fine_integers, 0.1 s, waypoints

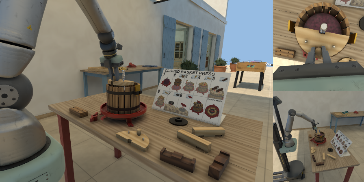R 522 141 237, 30 8 -95, 26 -96 0, 19. Base. Camera -27 -483 361, 74 63 -23, 65 -76 1
52239,14087,23699,-30334,-4061,-4786,1862,0,0,0

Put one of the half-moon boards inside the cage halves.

52113,14084,23396,-30333,-4065,-4819,0,6,0,0
